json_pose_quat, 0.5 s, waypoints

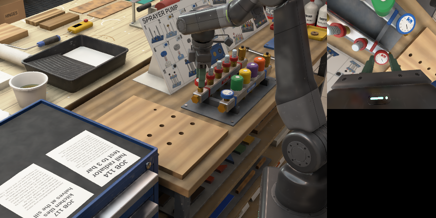R 412 -331 111, 0 -1 -100, -30 95 0, 42. Base. Camera 230 1045 846, 19 -83 -53, -97 -22 0
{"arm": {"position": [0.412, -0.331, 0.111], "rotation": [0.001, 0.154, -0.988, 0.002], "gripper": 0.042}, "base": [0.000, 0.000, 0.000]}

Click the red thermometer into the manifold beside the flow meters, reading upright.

{"arm": {"position": [0.412, -0.330, 0.090], "gripper": 0.032}}
